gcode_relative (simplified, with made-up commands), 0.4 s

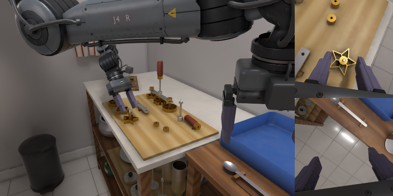R 529 -377 238, 9 13 -99, 96 -28 5, 94. L 268 90 75, 37 -39 -84, -73 -69 0, 49. Base. Camera 347 -641 417, 0 92 -38, 100 -1 -3

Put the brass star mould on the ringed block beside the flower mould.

T2 G91 G1 X3.8 Y-4.2 Z-20.2 A0.0 B0.0 C0.0 S8.7
